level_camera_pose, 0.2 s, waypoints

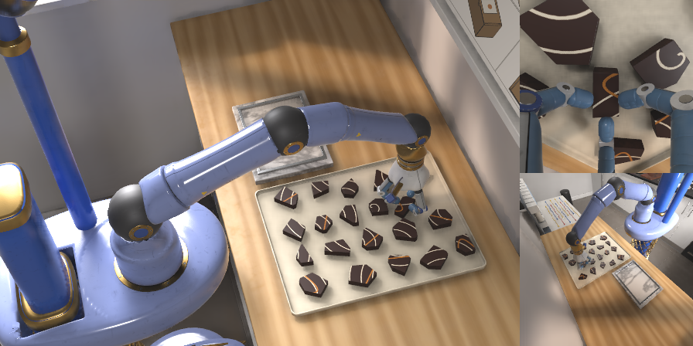R 224 1572 1189, 0 100 0, -46 0 89, 29, tips 0 -24 132, 19 11 133, -18 10 132. Base. Camera 2428, -6 77 64, 100 8 0
R556893547500600500454500589029t500500500i500500500m500500500 B500500500

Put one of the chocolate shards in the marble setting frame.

R556893547500600500454500589013t500504498i494497496m505497497
